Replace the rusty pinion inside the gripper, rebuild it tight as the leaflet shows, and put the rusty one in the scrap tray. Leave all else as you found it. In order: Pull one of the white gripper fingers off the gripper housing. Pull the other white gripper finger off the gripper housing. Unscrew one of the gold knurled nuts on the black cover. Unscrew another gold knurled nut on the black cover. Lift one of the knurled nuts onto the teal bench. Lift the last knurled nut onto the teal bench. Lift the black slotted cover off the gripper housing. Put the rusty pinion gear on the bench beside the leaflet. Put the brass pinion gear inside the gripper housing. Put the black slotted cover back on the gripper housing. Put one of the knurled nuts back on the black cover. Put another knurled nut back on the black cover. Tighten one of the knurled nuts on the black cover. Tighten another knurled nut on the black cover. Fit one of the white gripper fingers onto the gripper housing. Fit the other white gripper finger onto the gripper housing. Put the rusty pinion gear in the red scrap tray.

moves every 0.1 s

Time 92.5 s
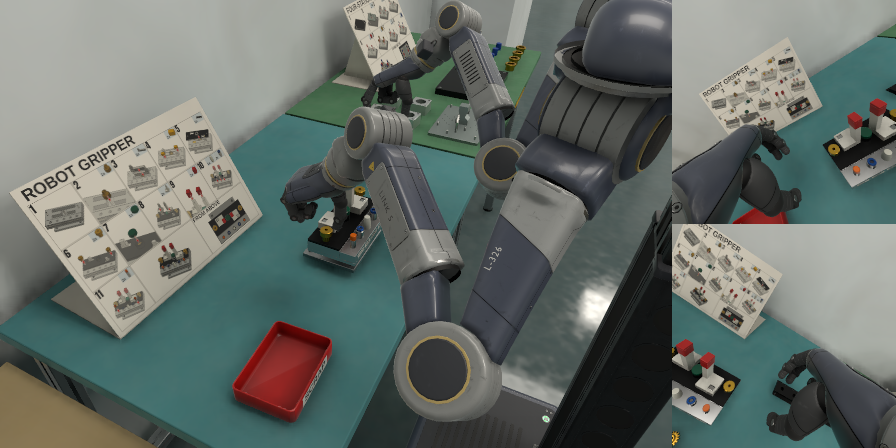C538 R525621491493599486411500545049t515515624i524579625m506579625r490540567l479539559e571614429 L491628413507599513589500455049t515485624i524421625m507421625r490460566l479461559e526608323

hold
hold
hold
R499511500 L496506506
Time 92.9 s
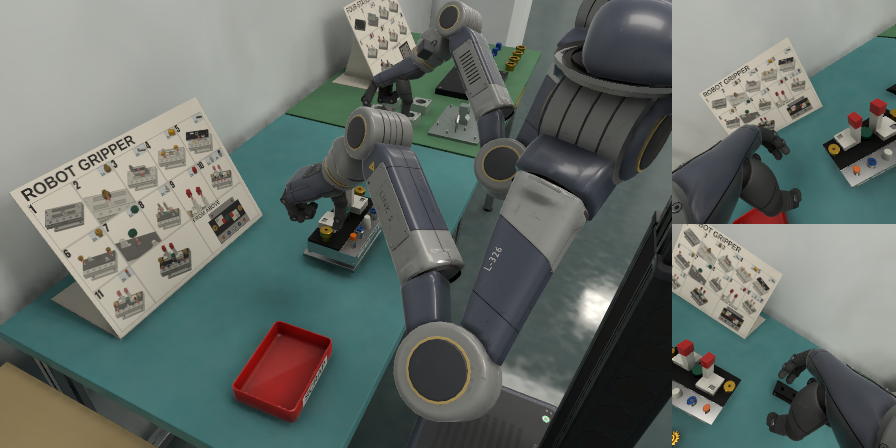C538 R525621491493599486411500545049t515515624i524579625m506579625r490540567l479539559e571614429 L491628413507599513589500455049t515485624i524421625m507421625r490460566l479461559e526608323

R497523499 L490514511
R497531499 L486519515
R497534499 L485521517
R497530499e520509496 L488518515
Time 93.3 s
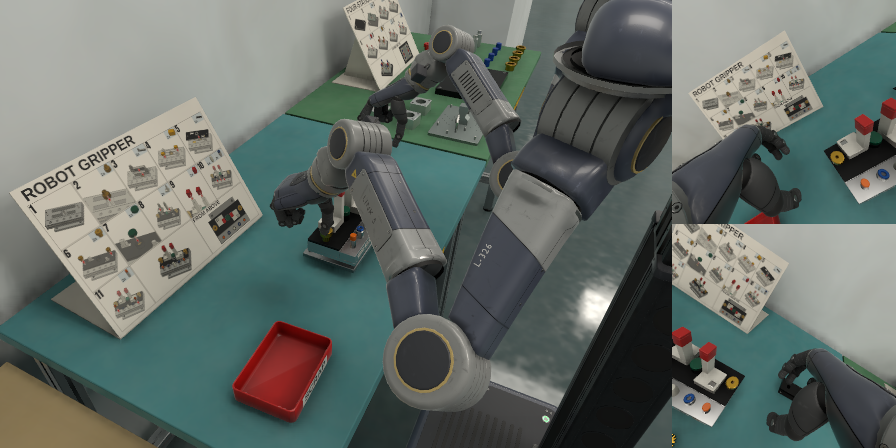C538 R523633490493599486411500545049t515515624i524579625m506579625r490540567l479539559e580620428 L485636419508599513589499455049t515485624i524421625m507421625r490460566l479461559e524610328

R498521500 L491512511
R500510499 L496505506
L500501501
R501500500
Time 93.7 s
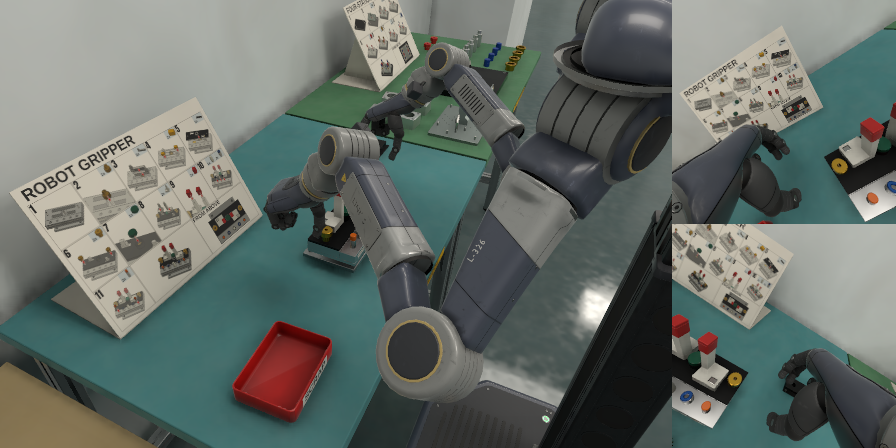C538 R522639490493599486411500545049t515515624i524579625m506579625r490540567l479539559e584621427 L482639422507599513589500455049t515485624i524421625m507421625r490460566l479461559e523611330

hold
R500500498
R495501488
R489502477500501500500
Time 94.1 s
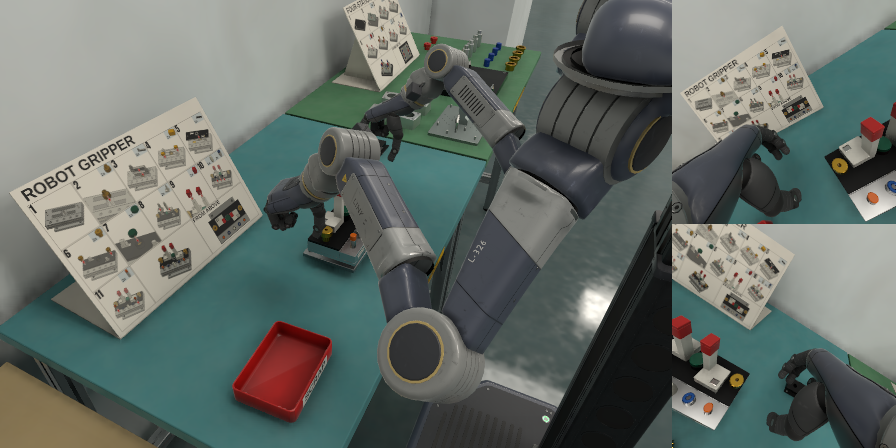C538 R521640488493599486411500545049t515515624i524579625m506579625r490540567l479539559e585621426 L482639422507599513589500455049t515485624i524421625m507421625r490460566l479461559e523611330

R484504467
R482506460e515495480
R482510460e515495482
R483515465e515497487
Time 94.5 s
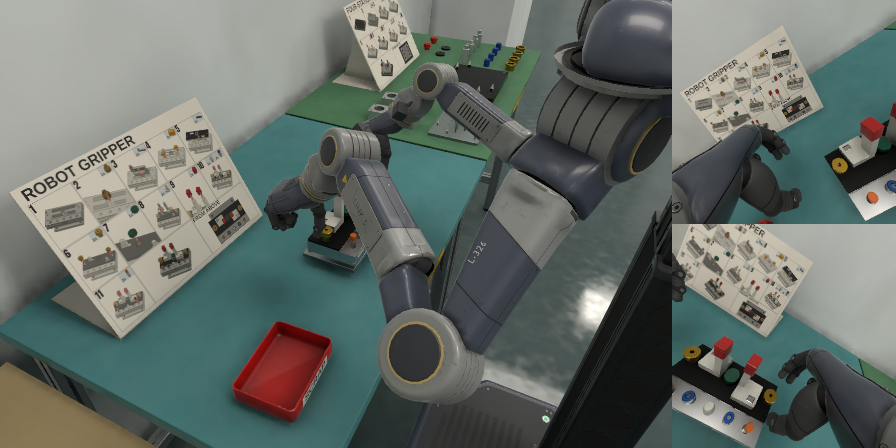C538 R513643471493599487411500546049t515515624i524579625m506579625r490540567l479539559e592619418 L482639422507599513589500455049t515485624i524421625m507421625r490460566l479461559e523611330

R489521478e514501495 L501499501
R496524491e512504501
R500522498
R501517500
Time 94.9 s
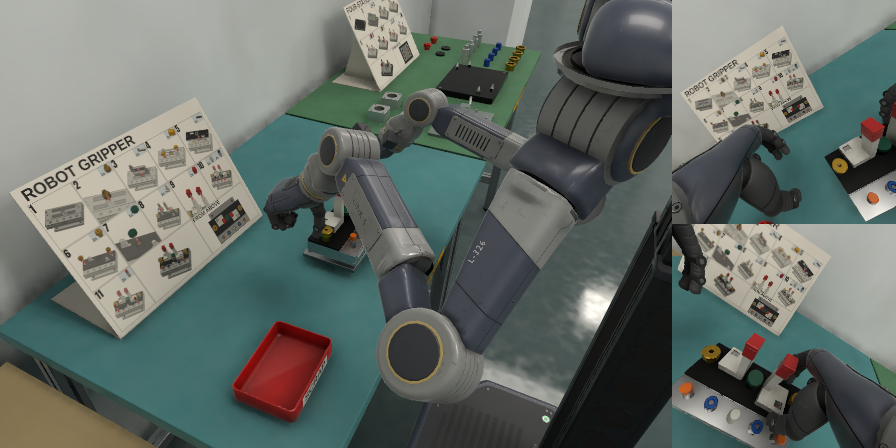C538 R510652465493599487411500546049t515515624i524579625m506579625r490540567l479539559e598621417 L482639422507599513589500455049t515485624i524421625m507421625r490460566l479461559e523611330

R502509500
hold
hold
R501499501t500504500i500496500m500496500
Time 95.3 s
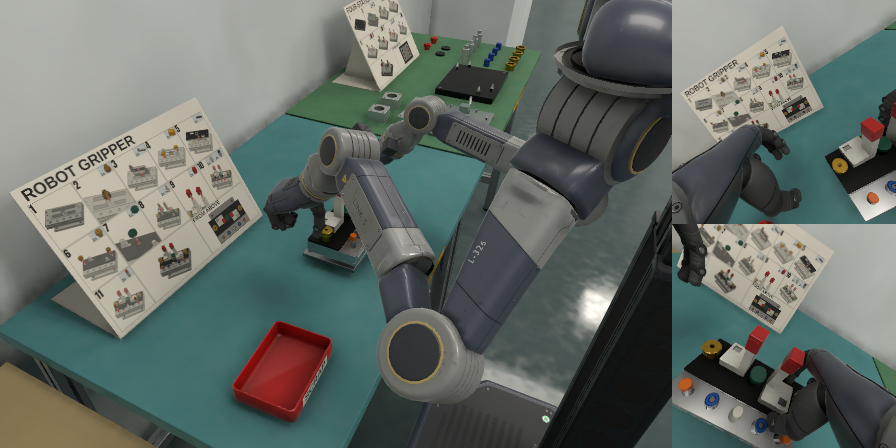C538 R510655465493599487411500546049t515515624i524579625m506579625r490540567l479539559e599621418 L482639422507599513589500455049t515485624i524421625m507421625r490460566l479461559e523611330

Rt500505500i500495500m500495500
Rt500505500i500495500m500495500
Rt500504500i500495500m500495500
Rt500504500i500495500m500495500
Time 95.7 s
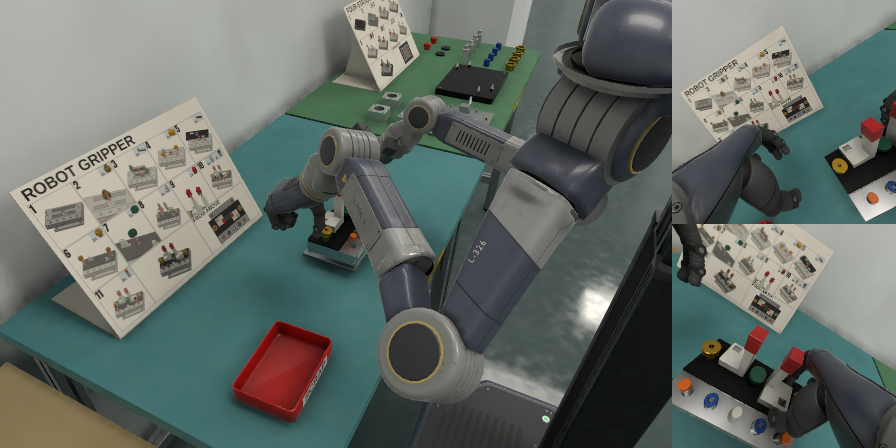C538 R510655465493599487411500546037t515520624i524572625m506572625r490540567l479539559e599621418 L482639422507599513589500455049t515485624i524421625m507421625r490460566l479461559e523611330

Rt500504500i500495500m500495500
Rt500499500i500495500m500495500
Rt500505499i500498499m500498499r500500499
Rt501515497i499494499m500495498r500500497l500501498
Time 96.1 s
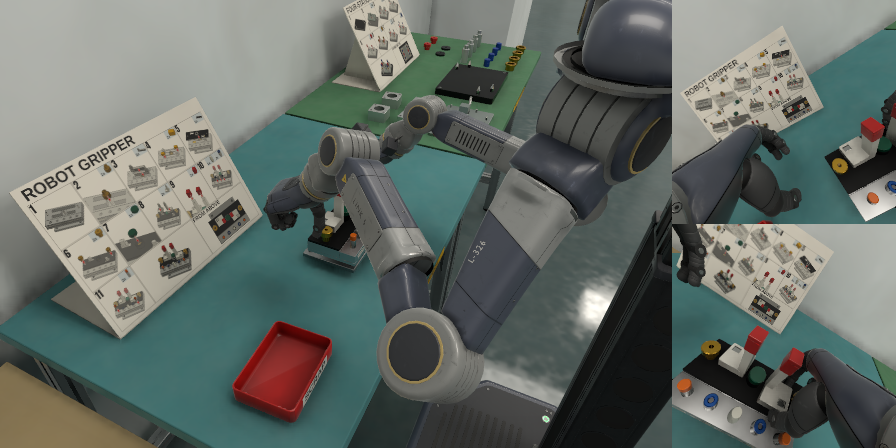C538 R510655465493599487411500546035t515520624i524570625m506570625r490540566l479539559e599621418 L482639422507599513589500455049t515485624i524421625m507421625r490460566l479461559e523611330

Rt502525494i499491498m499491497
Rt502525493i499489497m499490496r500500497l501500497
Rt502525493i498487497m499488496r500500497l501500498
Rr500500497l501500498
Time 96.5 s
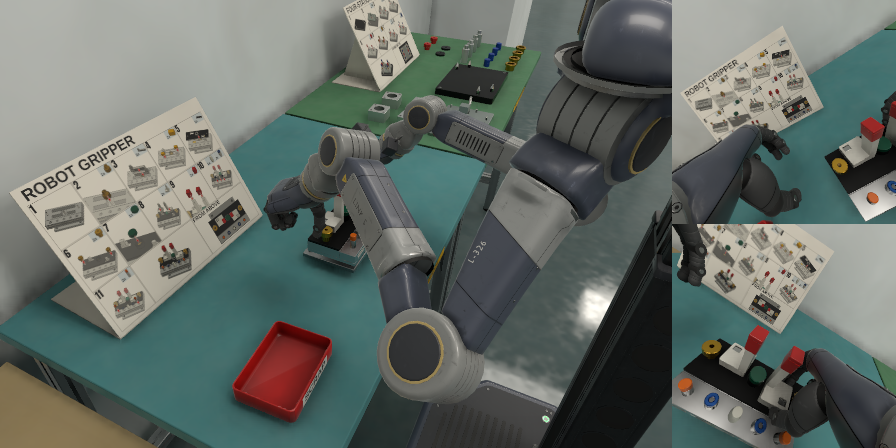C538 R510655465493599487411500546032t515522624i524570625m506570625r490540562l479540556e599621418 L482639422507599513589500455049t515485624i524421625m507421625r490460566l479461559e523611330

Rr500500497l500500498
Rr500500497l500500498
hold
Rm500488496r500501497l500501498
hold
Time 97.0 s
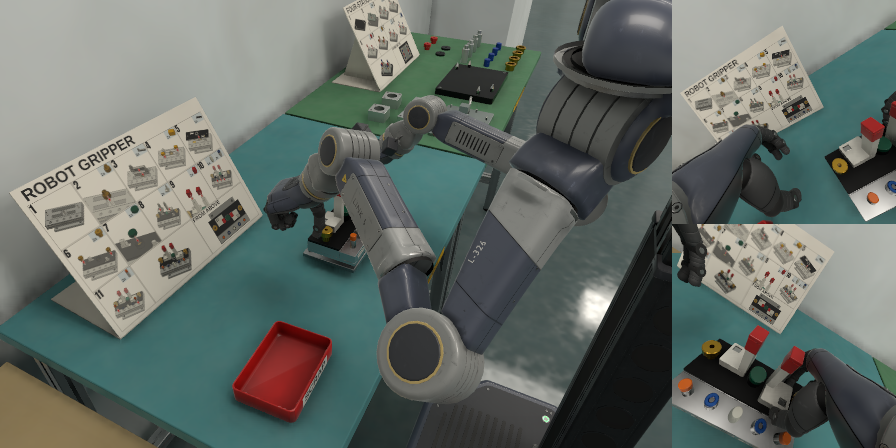C538 R510655465493599487411500546032t515522624i523570626m506570625r491540559l479540553e599621418 L482639422507599513589500455049t515485624i524421625m507421625r490460566l479461559e523611330

R502495501
R502491501r499501499l500501499
R501488501
R502484501
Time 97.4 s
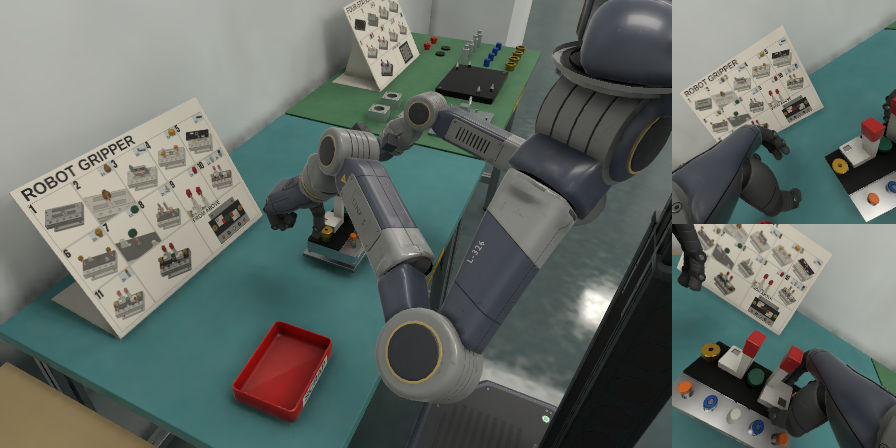C538 R510652465493599487411500546032t515522624i523569626m506570625r490541557l478541552e598621418 L482639422507599513589500455049t515485624i524421625m507421625r490460566l479461559e523611330

R504482504i499487496r500501499l500501499
R505480511
R510487526
R515496540e483504515 L502500503
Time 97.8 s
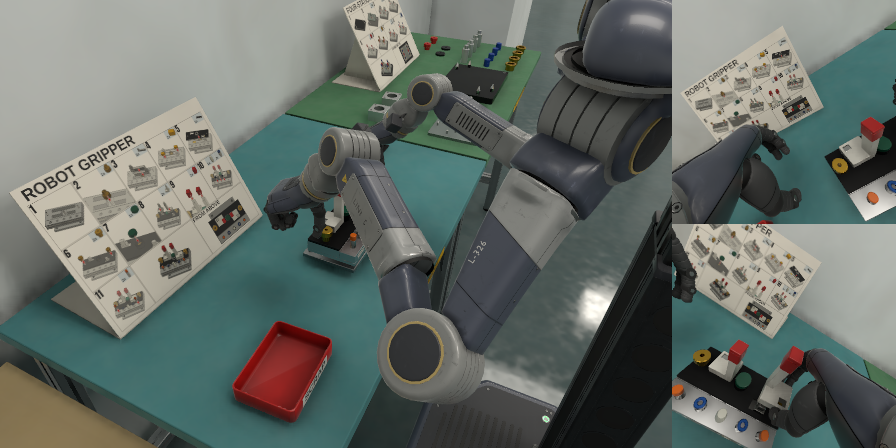C538 R512645471493599487411500546032t515522624i524569625m506569625r490542556l478542551e593620419 L482639422507599513589500455049t515485624i524421625m507421625r490460566l479461559e523611330

R518500546e482505519 L508502514
R518503545e484506522 L515504527
R516514539e492507521 L521505537e486503530
R513527531e501509517 L523506541e485503535
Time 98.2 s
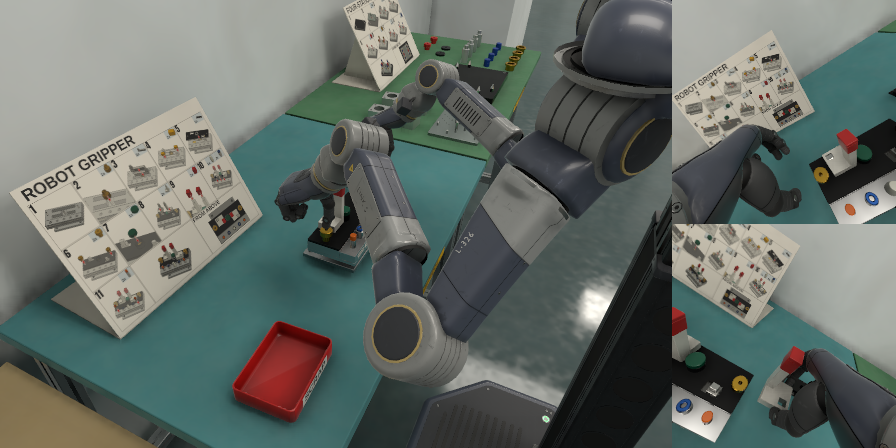C538 R519648490493599486411500545032t515522624i524569625m506569625r490542556l478542551e587623428 L487641433507599513589500455049t515485624i524421625m507421625r490460566l479461559e519612338

R508537518e511509511 L520505536e489503532
R504542506e517508505 L515503526e493502525
R502536499e515506502 L509501513
R501526498e509504501
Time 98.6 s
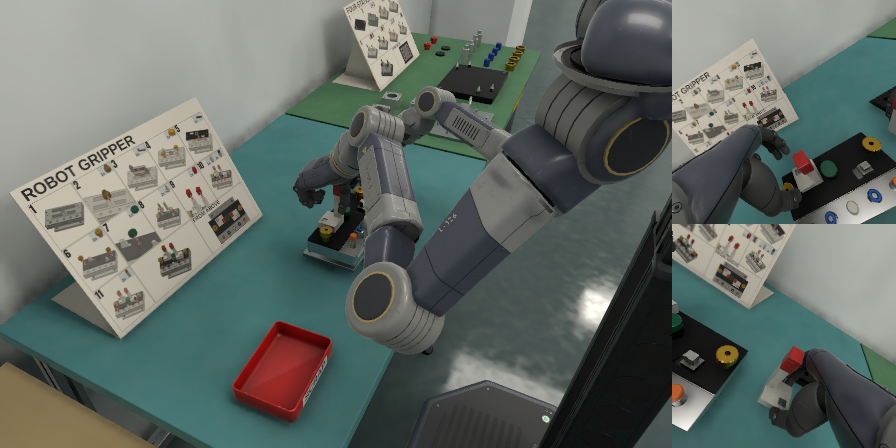C538 R520665495493599486411500545032t515522624i524569625m506569625r490542556l478542551e593627431 L494643445507599513589500455049t515485624i524421625m507421625r490460566l479461559e516613349

R501513499
R501504500
L501500500
hold
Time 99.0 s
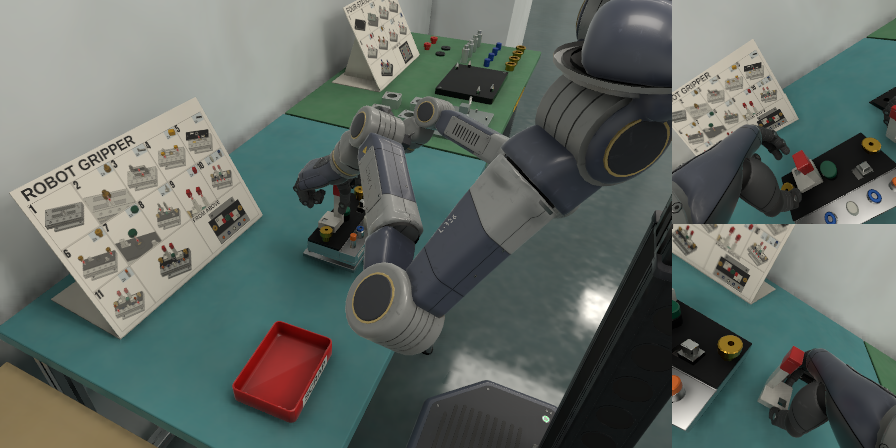C538 R520668495493599486411500546032t515522624i524569625m506569625r490542556l478542551e594627431 L494643444507599513589500455049t515485624i524421625m507421625r490460566l479461559e516613349

hold
hold
R500499499 L501499499
R500498498 L500499499
hold
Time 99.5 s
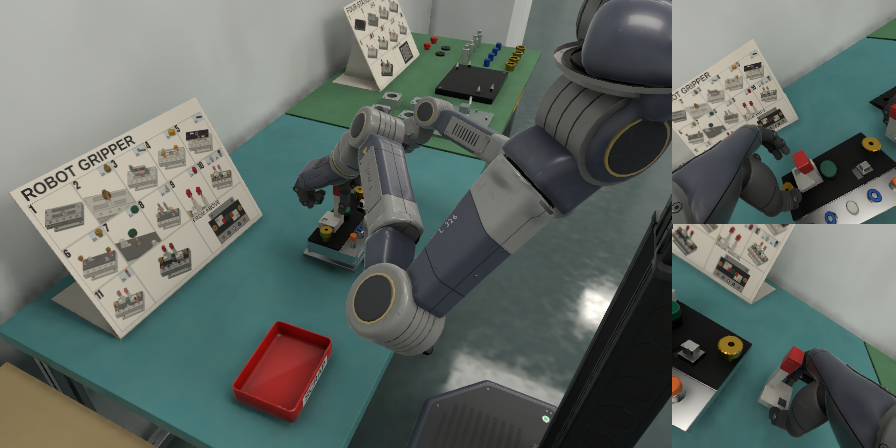C538 R520668494493599487411500546032t515522624i524569625m506569625r490542556l478542551e594627431 L494643444507599513589500455049t515485624i524421625m507421625r490460566l479461559e516613349

hold
hold
R501506500500500501500 L503509503
R501513500500499502500 L505518506
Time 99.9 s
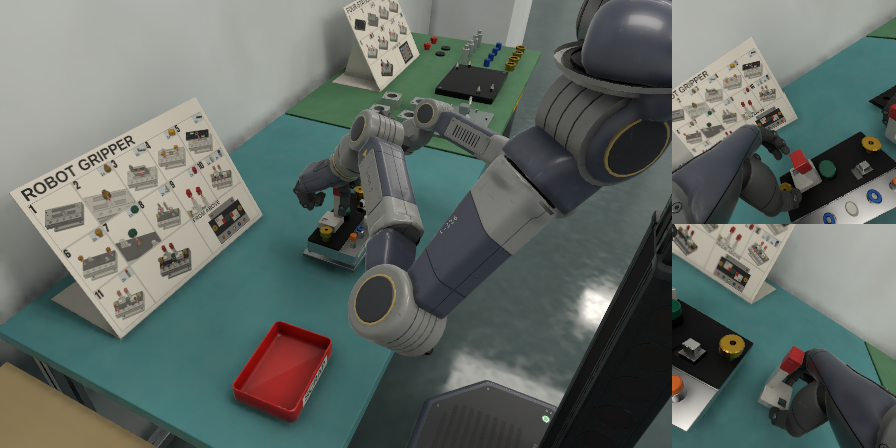C538 R520670494492599487411499545032t515522624i524569625m506569625r490542556l478542551e595627431 L494646445507599513589500455049t515485624i524421625m507421625r490460566l479461559e517614349

R502515500500499502500 L504520505
R502513500500500502500t502519496i499491498m500491497r500501500 L503518503500500501500
R501507500t500507499i500497499m500497499 L502516501e504503499
Rt500499500i500501500m500501500r500499500 L502513500
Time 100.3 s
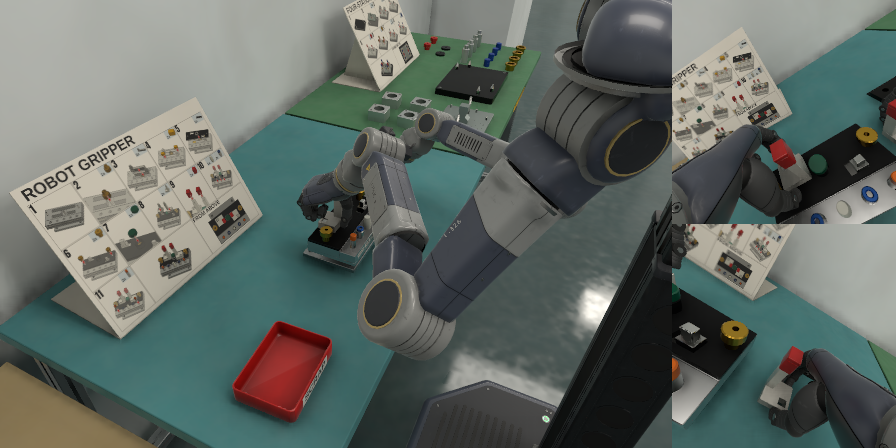C538 R520674494490599487411497545033t515521624i524570625m506570625r490543556l478542551e597628431 L495653446506599513589500455049t515485624i524421625m507421625r490460566l479461559e519616350

Rt500498500i500502500m500502500r500499500 L500508500
Rt500497500i500503500m500503500
Rt500496500i500504500m500504500
Rt500492500i500507500m500509500r500499502l500498503 Lt500495500i500504500m500504500
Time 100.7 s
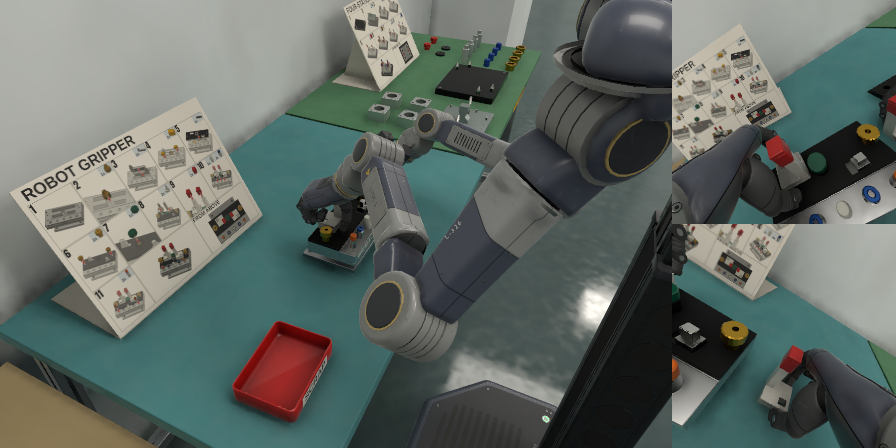C538 R520674494490599487411497545039t515519624i524574625m506573625r490542556l478542551e597628431 L495655446506599513589500455049t515485624i524421625m507421625r490460566l479461559e520617349

Rt500492500i500506500m500510500r500499506l501497505 Li500505500m500505500
Rt500492500m500509500r500499505l500499503 Lt500495500i500505500m500505500
Rl501498503 Lt500496500i500505500m500505500
Rm500499500r500500502l501498503 Lt500496500i500505500m500505500
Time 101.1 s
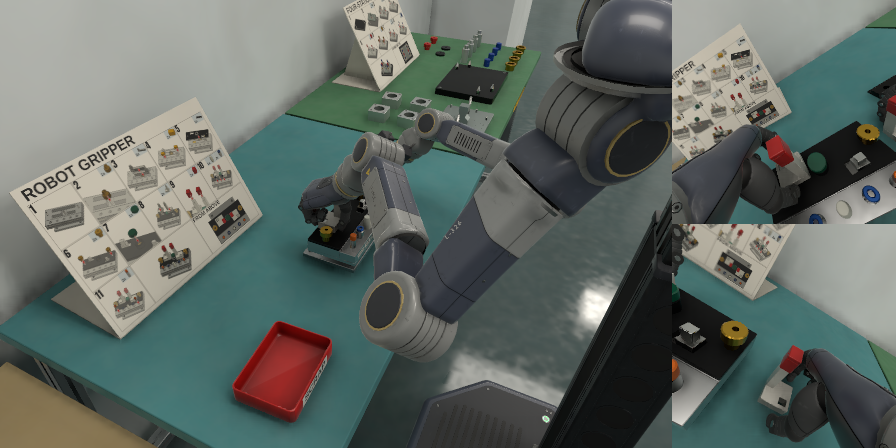C538 R520674494490599487411497545053t515513624i524579625m506583625r490540561l479539556e597628431 L495655446506599513589500455038t515480624i524428625m506428625r490460566l479461559e520617349

Rm500497500r500500502l501499503 Lt500501500i500505500m500505500
Rt500502500i500499500m500499500r500500504l500501503 Li500505500m500505500
Rt501512499i499495499m500497499r500500502l500501501 Lt500495499i500502499m500502499r500500499
Rt501520497i499491499m500493499r500501498l500501498 Lt501483497i499504499m500504498r500500497l500500498
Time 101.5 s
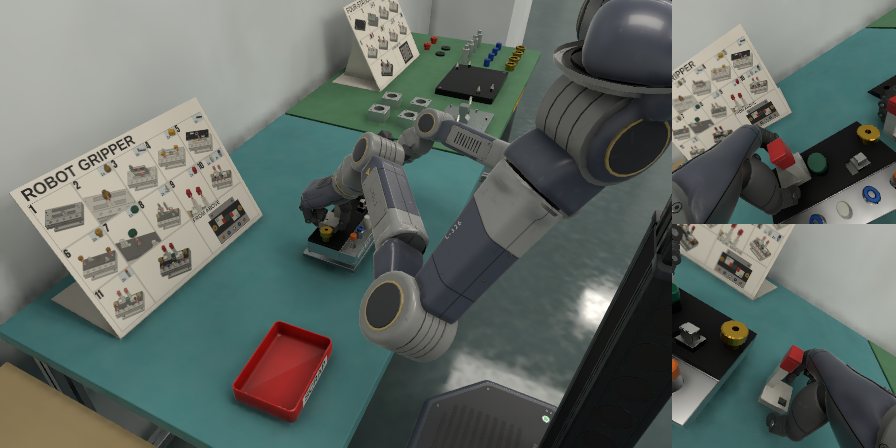C538 R520674494490599486411498545045t516518624i523576625m506580624r490540565l479539559e597628431 L494655446506599513589500455035t515481624i524431625m507431625r490460566l479461559e520617349

Rt501523496i499491499m500491499r500500497 Lt502474494i499508498m499508497
Rt499492501i501505501m500501501r500500502l500500502 Lt502474493i499511497m499511496r500500497l501500497
Rt499486502i501506501r500499503l500499502 Li499513497m499512496r500500497
Rt500485501i501507500m500505501l500500502 Lr500500497l501499498
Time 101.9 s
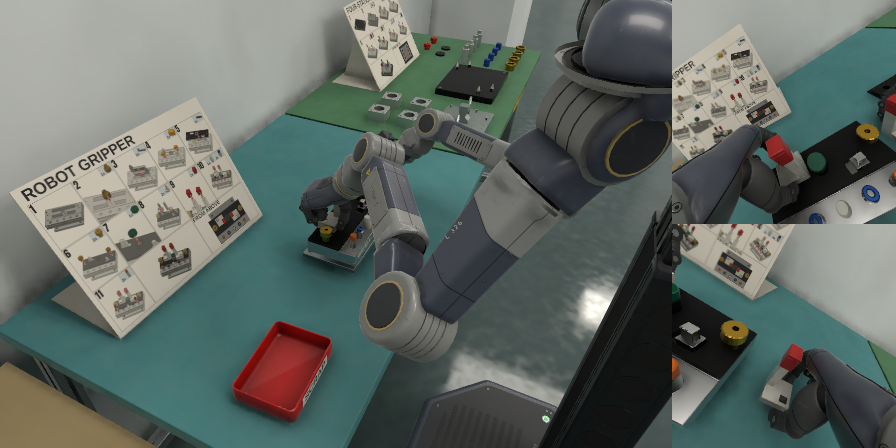C538 R520674494490599487411497545046t515517624i524579626m506578625r490540565l479539559e597628431 L495655446506599513589500455032t515478624i524430625m506430625r490460562l479461556e520617349

Rt500488501i500502500r500500501l500500501 Lr500500497l500499498
Rm500501500 Lr500500497l500500498
Ll500500498
Rt500497500m500499500 Lr500499497l500499498
R502499500t500499500 L501499500
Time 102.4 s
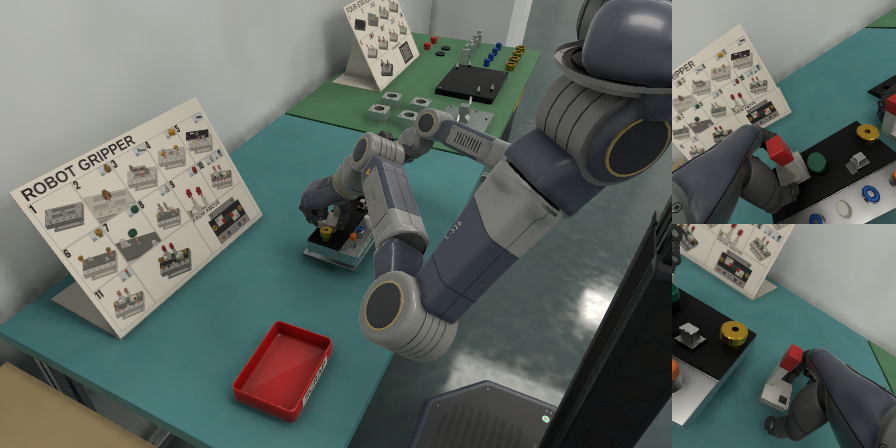C538 R520674494490599486411497545055t515510625i524580626m507580625r490540566l478539560e597628432 L495655446506599513589500455032t515478624i524431625m506430625r490460558l479460553e520617349

R502488499t499500500 L501495500
R501474500t500503500 L501491500r499499499l500499498
R500461499t500505500 L501487500
R501452499t500503500i500496500m500496500e481493498 L501483499
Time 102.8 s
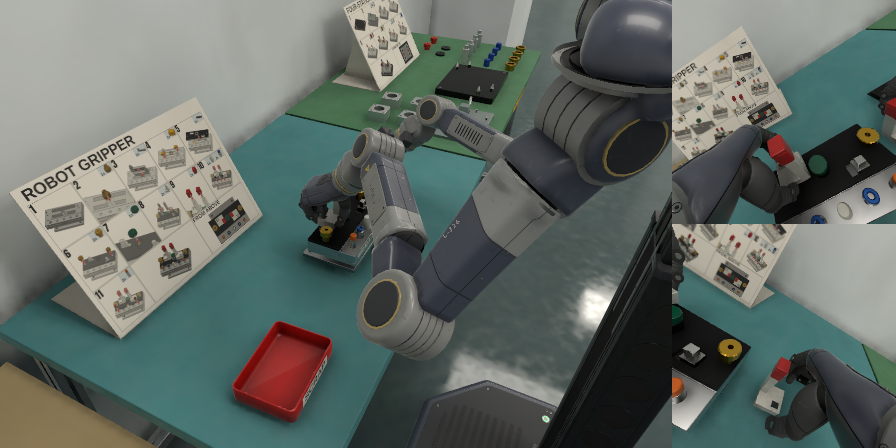C538 R520664494490599486411497545053t515511625i524580626m506579625r490540566l478539560e595627431 L494652447506599513589500455032t515478624i524431626m506430625r490458557l478458551e519616350

R502449499500499500500t500509500i500495500m500495500e476491499 L500482495r500498499
R500451497500497500500t500511500i500495500m500495500e474491502 L496480489
R497468492502491499500t500505499i500494499m500495500e483495504 L488487475
R495486486503486499500t500505499i500495499m500496500 L483496462
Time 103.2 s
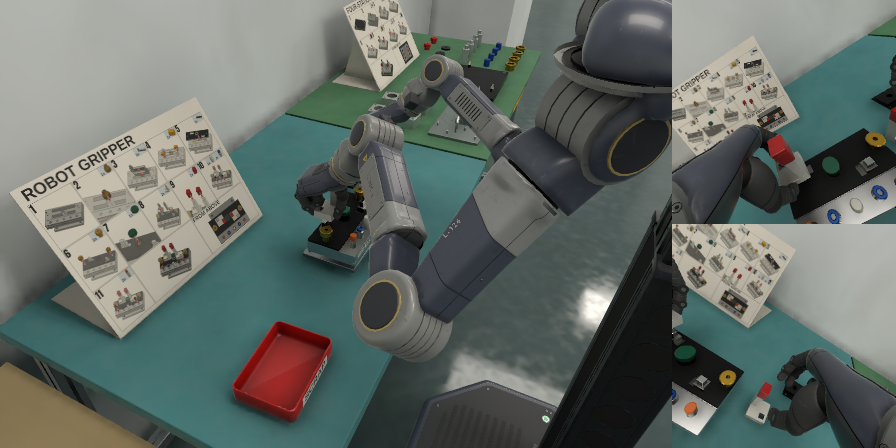C538 R520645493492599487408497539037t515521625i524574625m506573625r490540566l478539560e586624431 L492645441506599513589500455032t515478624i524431626m506430625r490457556l478458550e518614345

R494496482503483499500t500505499l501500499 L481500456e515496461
R494500482504482499500t500502500i500499500l501500500 L482502456e516494462
R494501483504483499500t500505499i500498500m500497499l500500499 L484513462e519497469
R493501484503483500500t501513497i499493499m500492498r500500497l500500498 L487527471e521501478
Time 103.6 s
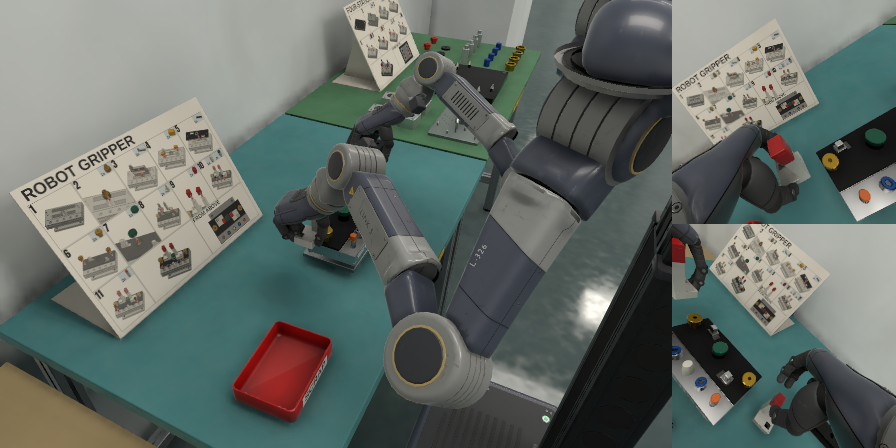C538 R517644485496600492401497514030t515524624i524570625m506570625r490540566l479539559e586625433 L484648422506599514589501455032t515478624i524431626m506430625r490457556l478458550e527613329

R494501484503483500500t500502500i499500500m500499500r499500500l499500500 L493538484e520506490
R494501484504483499500t500495501i500502501m500503501r500500501l500500501 L499542496e516510500
R494501484504483499500 L502537500
R494501484503484499500 L502526500
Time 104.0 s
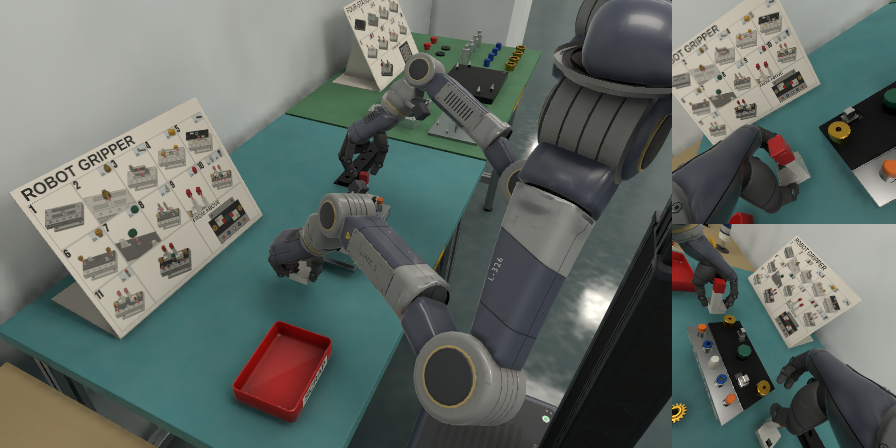C538 R513645478499600497401499487029t515525624i523570625m506570625r490540566l478539559e586625434 L482665418507599513589500455032t515478624i524431626m506430625r490457556l478458550e534616327

R496500487503487500500 L501513500
R497500490502490500500
R499500495
R501500499500498500500
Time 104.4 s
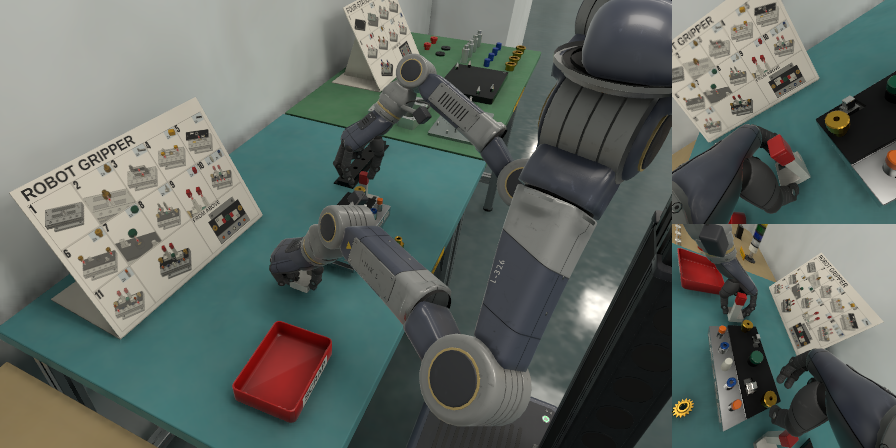C538 R511645474500600500404500473031t515524624i524570626m506570625r490540566l479539560e585625435 L482668418507599513589500455032t515478624i524431626m506430625r490457556l478458550e536617327

hold
hold
hold
R501499500
L501503500
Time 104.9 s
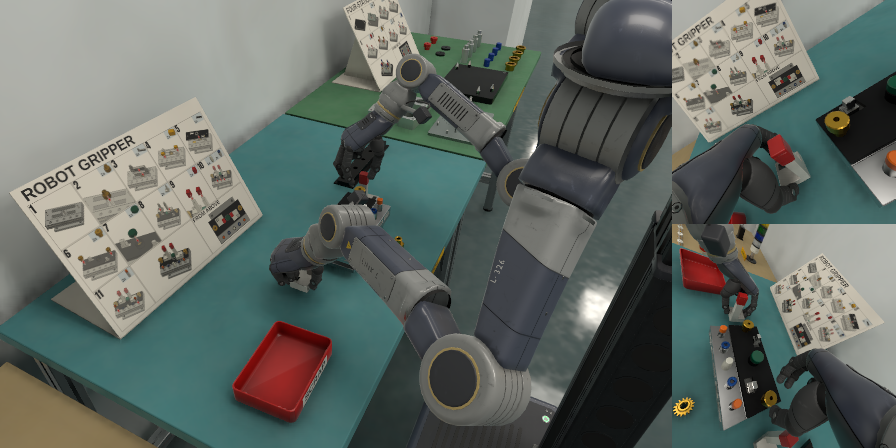C538 R512645474500600500404500472031t515524624i524570626m506570625r490540566l479539560e585625435 L482668418506599513589500455032t515478624i524431626m506430625r490457556l478458550e536617327

L501509500501500500500
L501513500
L501513500501500499500
L502510500t501488497i499507498m500506498
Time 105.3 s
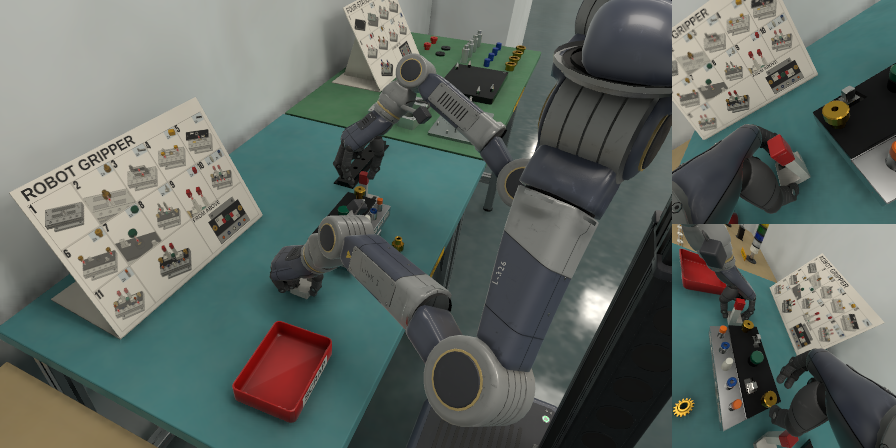C538 R512645474500600500404500472031t515524624i524570626m506570625r490540566l479539560e585625435 L482674418507599515589500455032t515478624i524431626m506430625r490457556l478458550e537618328

L502504500501500500500t501500500i500501500m500501500
L502501500t500501500i500498500m500498500
Lt500502500i500496500m500497501
Lt500502500i500496500m500495501
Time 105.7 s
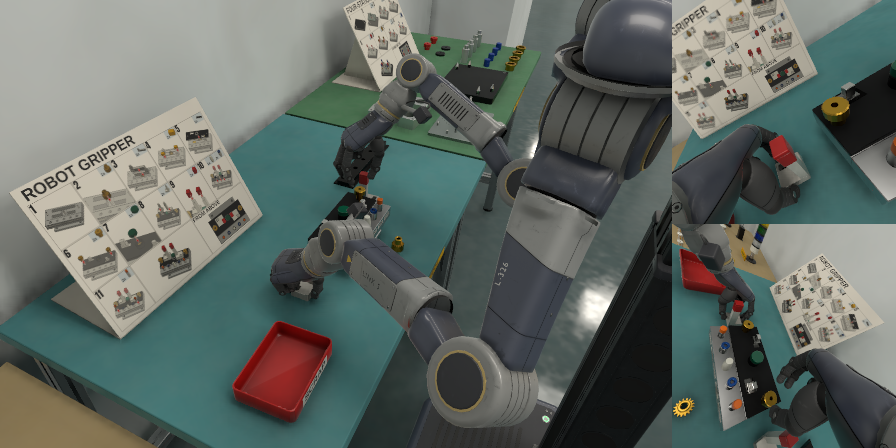C538 R512645473500600500404500472031t515524624i524570626m506570625r490540566l479539560e585625435 L482674418507599516589501455037t515481624i524429625m506430624r490457556l478458550e538619328

Lt500506500i500492500m500490501r500501502l500501501
Lt500506500m500488501r500502505l501502505
Lt500503500m500488501r500501504l500502504
Lm500491501r500502506l501502504
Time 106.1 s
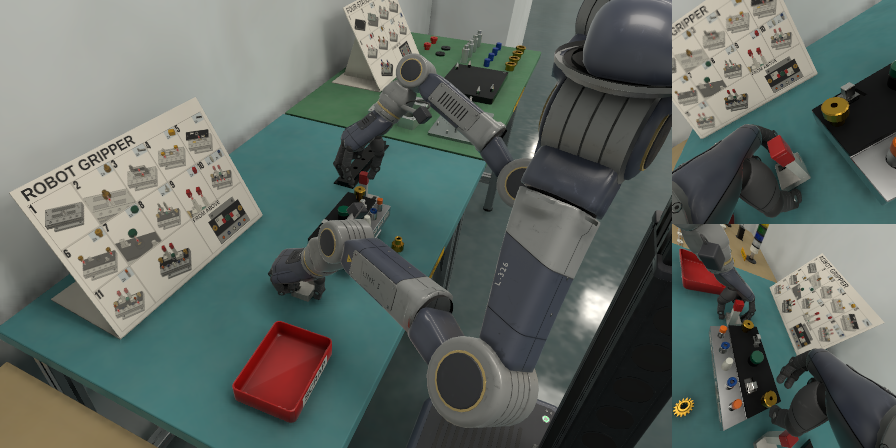C538 R512645474500600500404500472031t515524624i524570626m506570625r490540566l479539560e585625435 L482674418507599516589501455050t515487624i524421625m506422625r490458560l478460554e538619328

Lr500501505l500501504
hold
Lr500500502l500499503
Lm501497501r500500502l501500502
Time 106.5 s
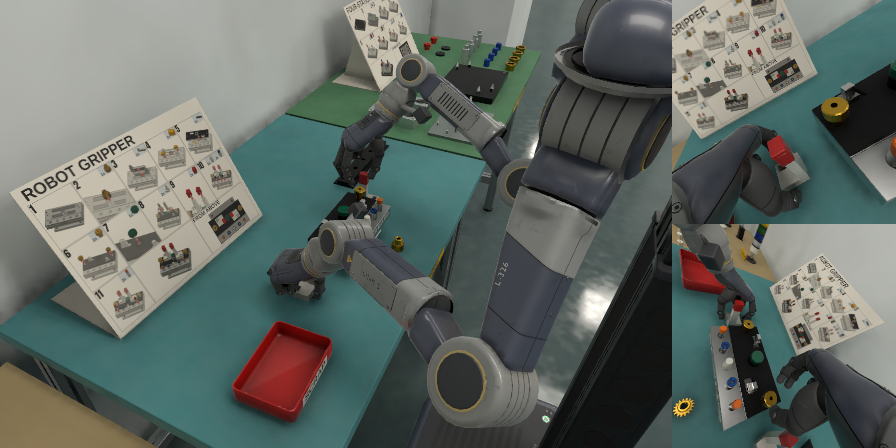C538 R512645474500600500404500472031t515524624i524570626m506570625r490540566l479539560e585625435 L482674418507599516589501455051t515486624i524421625m506419625r490459565l478461559e538619328

hold
hold
L501488500m500498502
L501474500
L501461501m499503500e486489495
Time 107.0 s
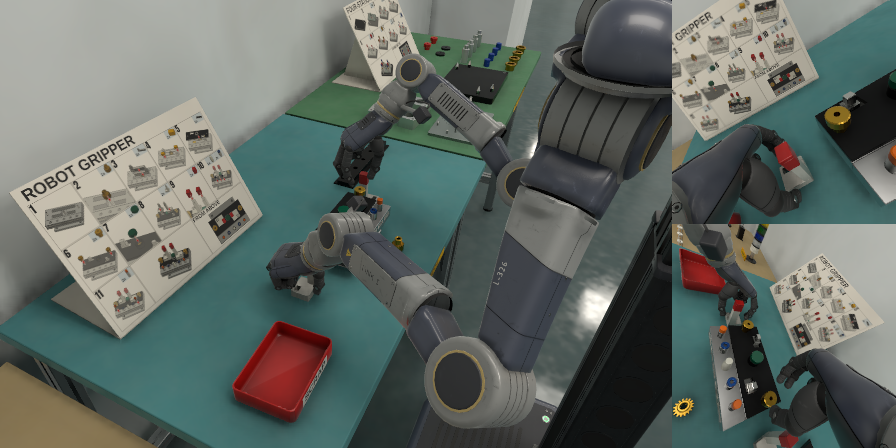C538 R511645474500600500404500472031t515524624i524570626m506570625r490540566l479539560e585625435 L482669418507599515589501455053t515486624i524421625m507416626r490459566l479461560e537618327

L502452501t500496500i500504500m500505499e482486495
L502448501500501500500t500495500i500505500m500512499e480485497
L503451503499503500500i500505500m500506499e478484499
L506468509498509501500t500496500i500506500m500506500e479485501
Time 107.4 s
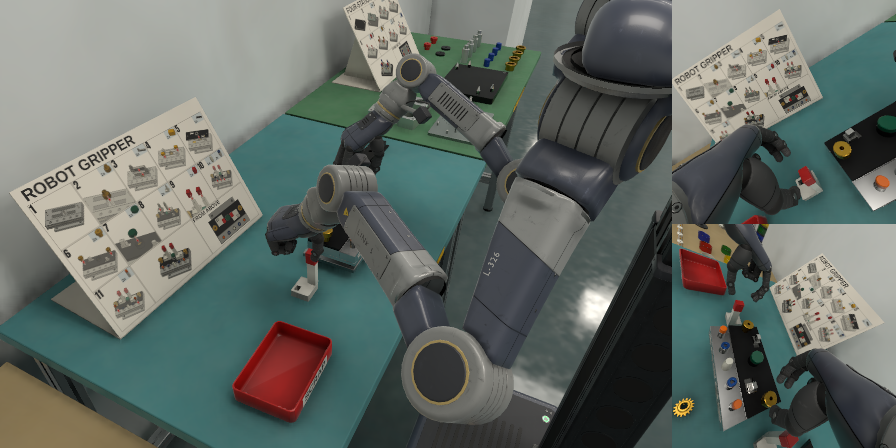C538 R512645473500600500404500472031t515524624i524570626m506570625r490540566l479539560e585625435 L482648419507599515588500453041t515482624i524425626m506426625r490459566l479461560e528611325

L509486514498515503500t500496500m500504500e482487503
L511496516498517503500t500496500m500503500e484489503
L511500516497517503500t500498500i499502500
L511500516497517503500t501490498i499505499m500505498r500500498l500500499
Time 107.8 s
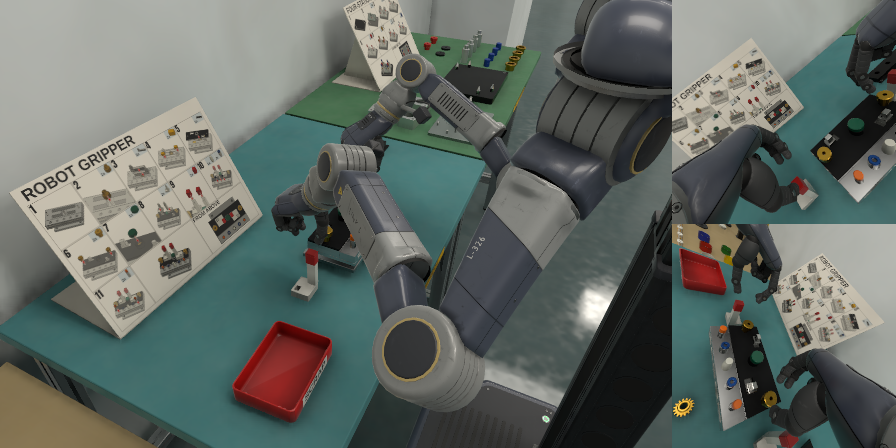C538 R512645474500600500404500472031t515524624i524570626m506570625r490540566l479539560e585625435 L486644425506599509574502433033t515478624i524430626m506429625r490459566l479461560e521606327

L511500516498517503500t500499500i500499500m500501500r500501500l500499500
L511501516498517503500i500498500m500499500l500500501
L511501516497517503500r500500501l500500501
L511501516497517503500
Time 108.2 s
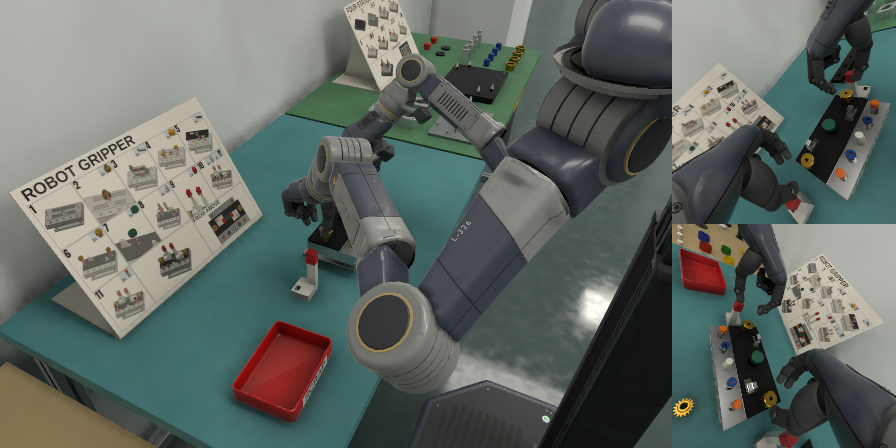C538 R512645473500600500404500472031t515524624i524570626m506570625r490540566l479539560e585625435 L490645432503600503554501416032t515476624i523430625m506430625r490460566l479461560e514602331

L510500515498516503500
L509500512498513502500e487489509
L507500509499510501500
L504500505500506501500
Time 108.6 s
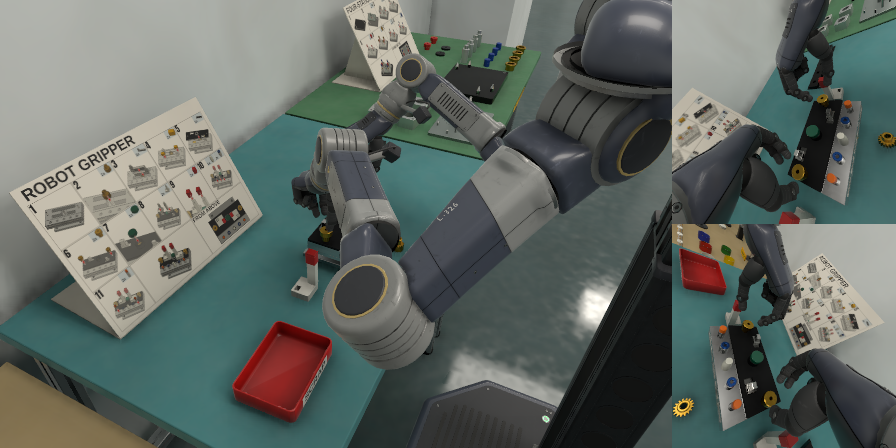C538 R512645474500600500404500472031t515524624i524570626m506570625r490540566l479539560e585625435 L493645437500600500536500407032t515477624i523429625m506429625r490460566l479461560e509598335

hold
hold
R502509500 L502508501
R502517501500501500500 L503516501500499500500
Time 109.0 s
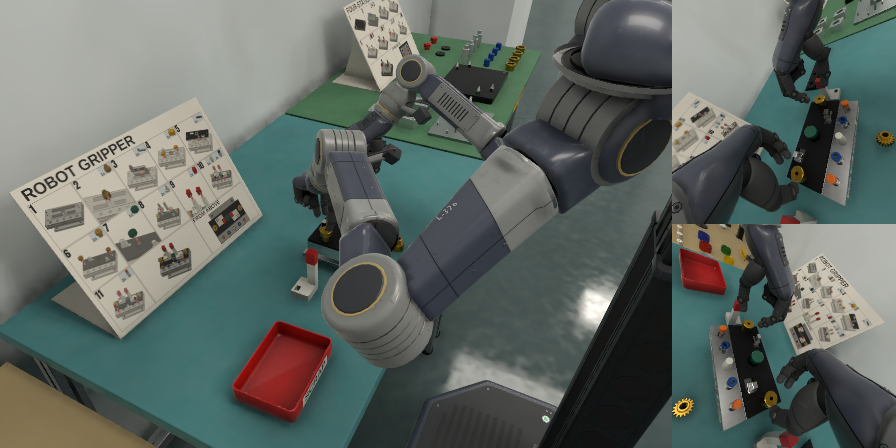C538 R512647474500600500404500472031t515524624i524570626m506571625r490540566l479539560e586626435 L493647438500600500534500406032t515477624i523429625m506429625r490460566l479461560e509598335

R502519501e509503500 L502517501
R501515500 L501515500
R501509500 L501509500
hold
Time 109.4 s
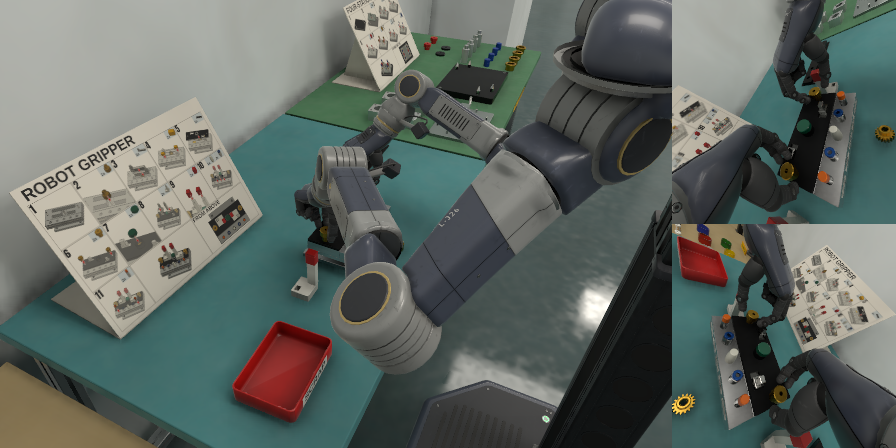C538 R512653474500600500404500473031t515524624i524570626m506571625r490540566l479539560e589627436 L494653438500600500535500406032t515477624i523431625m506429625r490460566l479461560e511601335

hold
Rt500504500i500495500m500496500 Lt500495500i501503500m500503500
Rt500505500m500495500 Lt500494500i501504500m500504500
Ri500494500 Li500504500m500504500
